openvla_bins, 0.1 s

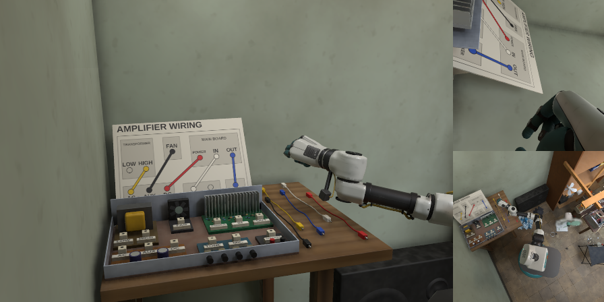R 210 20 1194, -14 10 99, -87 -49 -7, 5, tips 16 31 123, 16 59 124, 6 44 74, -10 40 66, -21 39 59. Base. Camera 440, -2 -97 -22

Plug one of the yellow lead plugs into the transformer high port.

123 133 136 122 133 123 28 128 128 128 128 128 128 128 128 128 128 128 128 128 128 128 128 128 128
